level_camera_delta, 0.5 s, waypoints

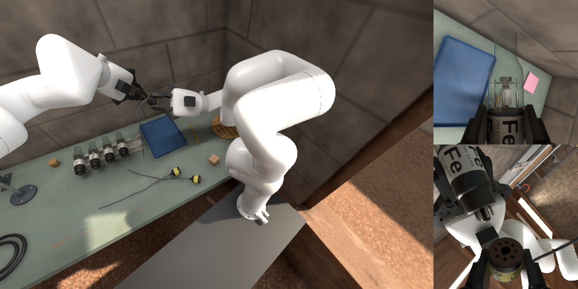R -204 378 490, -89 -33 -30, 2 65 -76, 31. L -308 375 548, 17 78 60, 48 -60 64, 37. Camera 650, 0 78 62, 100 0 0

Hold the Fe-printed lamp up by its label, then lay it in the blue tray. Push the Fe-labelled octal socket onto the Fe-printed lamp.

R503456521508494544469 L516453515506492480490
